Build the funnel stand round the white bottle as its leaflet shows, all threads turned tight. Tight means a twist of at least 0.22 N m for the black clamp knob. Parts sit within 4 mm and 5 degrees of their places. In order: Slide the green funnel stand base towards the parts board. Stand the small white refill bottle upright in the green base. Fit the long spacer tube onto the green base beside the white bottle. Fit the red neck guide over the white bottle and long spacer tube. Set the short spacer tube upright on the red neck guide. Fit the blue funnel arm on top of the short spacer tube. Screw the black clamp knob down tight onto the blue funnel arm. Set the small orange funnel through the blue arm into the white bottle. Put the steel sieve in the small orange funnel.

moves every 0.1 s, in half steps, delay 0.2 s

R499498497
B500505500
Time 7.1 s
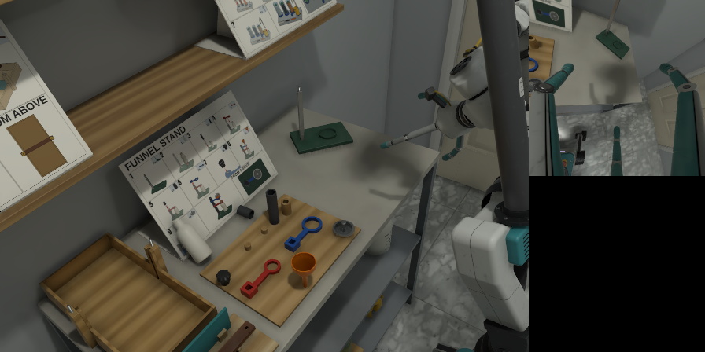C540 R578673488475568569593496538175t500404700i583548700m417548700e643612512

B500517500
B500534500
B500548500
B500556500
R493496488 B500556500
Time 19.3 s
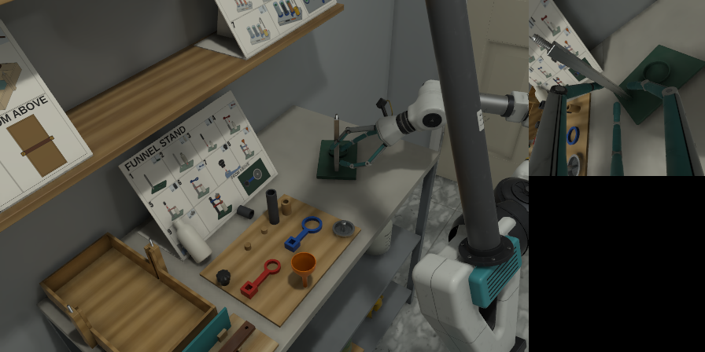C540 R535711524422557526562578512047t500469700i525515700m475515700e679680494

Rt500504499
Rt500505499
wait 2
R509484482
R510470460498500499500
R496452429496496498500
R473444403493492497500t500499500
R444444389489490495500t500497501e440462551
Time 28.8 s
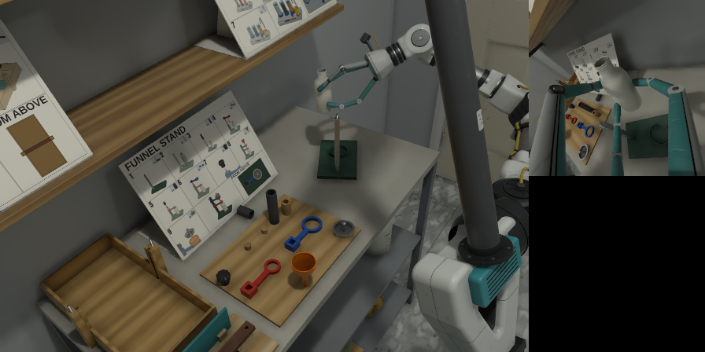C540 R530675544409542494534581548055t500469699i534520699m474516698e665681505

R535644501512502508500
R522640499
R512622499505500503500
R505598498t501503499i482491496m508502499
R502562496
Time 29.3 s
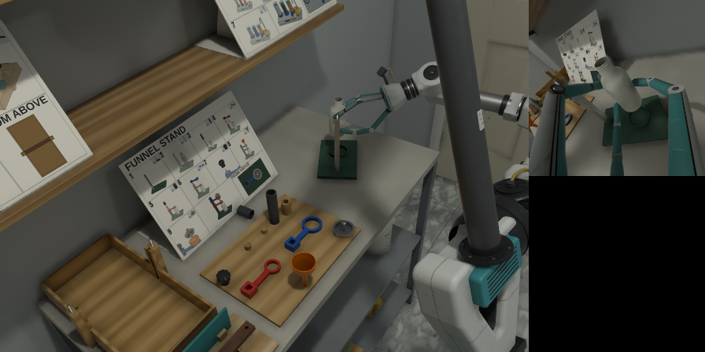C540 R537702546407537497530579553055t500469699i534520699m474516698e677683495

hold
hold
hold
hold
hold
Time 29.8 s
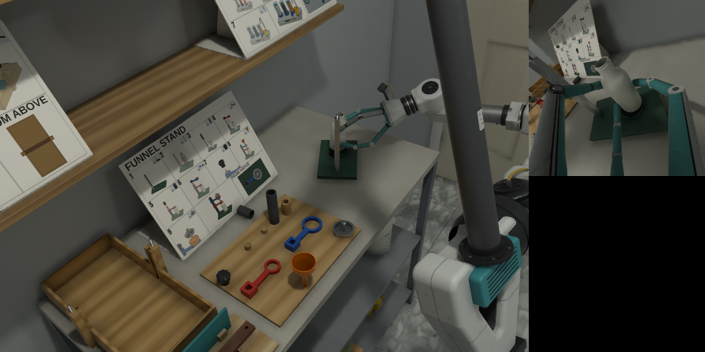C540 R538710546407537497530579554055t500469698i534520699m474516698e678684494

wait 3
R499496497
hold
hold
R497496496498500499500
R496500494496500494500
R495502491494500490500
R495506491494502489500
R498510495
R499512497
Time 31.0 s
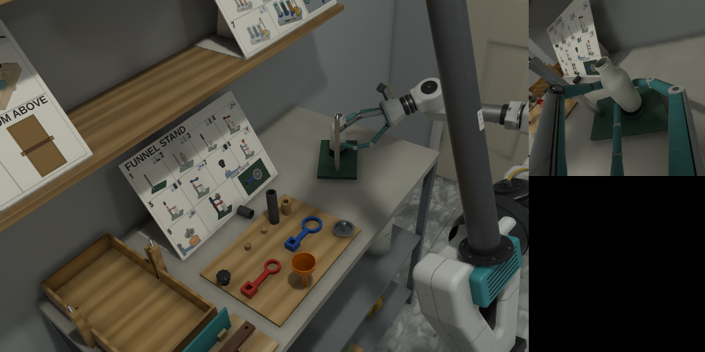C540 R537711545408540496532579552055t500469698i534520699m474516698e677684495

R499512497
R499512497
R499512497
R500510496
hold
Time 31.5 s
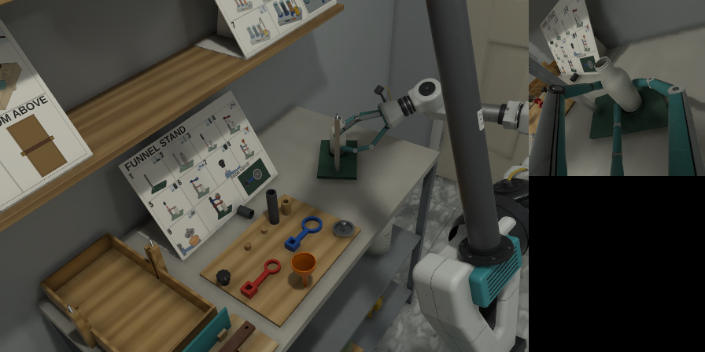C540 R537714545409542497535579551055t500469698i534520699m474516698e677685496

R499504497
R499502497
Rt501504500
Rt501504499m507503499
Rt501504499
R499496497t501504499
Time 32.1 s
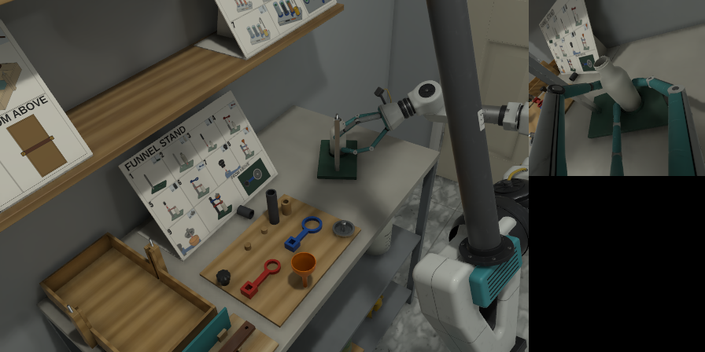C540 R537715545409542497535579551055t500468698i534519699m474515698e677685496

hold
hold
Rt501504500
Rt501504500
Rt501503499
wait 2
Rt501503500i486493497m506502499
Rt500501500i495497499m502501500
Rt500499500i501500500m499500500
Ri501501500m499501500
Rt500498500i501501500m498502500
